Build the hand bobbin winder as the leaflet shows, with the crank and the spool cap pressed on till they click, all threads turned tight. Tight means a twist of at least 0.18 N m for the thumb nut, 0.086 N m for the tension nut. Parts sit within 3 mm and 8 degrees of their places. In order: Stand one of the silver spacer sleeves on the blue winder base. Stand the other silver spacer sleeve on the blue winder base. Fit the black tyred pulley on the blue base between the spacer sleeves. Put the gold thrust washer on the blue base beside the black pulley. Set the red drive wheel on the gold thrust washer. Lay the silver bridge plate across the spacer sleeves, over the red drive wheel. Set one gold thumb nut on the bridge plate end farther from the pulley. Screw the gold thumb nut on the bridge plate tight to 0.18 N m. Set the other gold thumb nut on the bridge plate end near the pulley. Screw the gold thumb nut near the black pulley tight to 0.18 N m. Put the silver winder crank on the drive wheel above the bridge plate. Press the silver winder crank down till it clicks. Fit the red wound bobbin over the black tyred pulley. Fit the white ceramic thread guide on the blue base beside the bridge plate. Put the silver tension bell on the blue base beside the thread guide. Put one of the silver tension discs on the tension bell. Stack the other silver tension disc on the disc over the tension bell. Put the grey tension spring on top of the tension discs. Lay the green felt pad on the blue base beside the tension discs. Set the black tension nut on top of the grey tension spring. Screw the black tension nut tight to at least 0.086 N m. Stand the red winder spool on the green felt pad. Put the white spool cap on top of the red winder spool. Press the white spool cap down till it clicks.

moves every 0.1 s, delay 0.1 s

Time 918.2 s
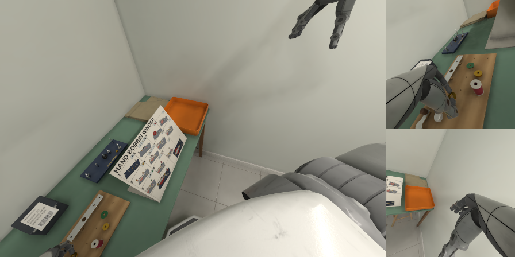C548 R597527371500600500455500589104t509490633i525612635m507613635r489613631e645537297 L391667243509599505554500416006t517464622i518432623m507452568r489454560e406593134

L486490549500505500500
L486490549500505500500
L486490549500505500500
L486489549501505500500
L486492548501505500500
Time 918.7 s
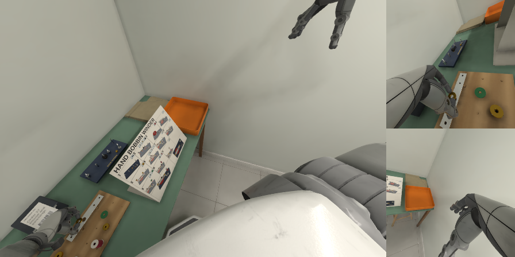C548 R597527371500600500455500589104t509490633i525612635m507613635r489613631e645537297 L384663267509599504546499411006t517464622i518432624m507452568r489454560e389599152

L486496549501505500500e474506547
L486499549500505500500e478506548
L486500549500505500500e483508548
L486501549501505500500e486508548
L486501549501505500500
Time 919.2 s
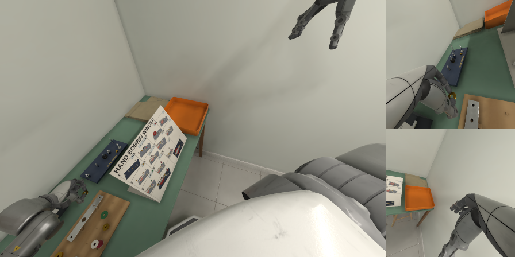C548 R597527371500600500455500589104t509490633i525612635m507613635r489613631e645537297 L376662294510599503538499407006t517464622i518432624m507452568r489454560e376603178

L486500549501504500500
L486500549501504500500
L487501548501504500500
L487501546501503501500
L489503538501502501500
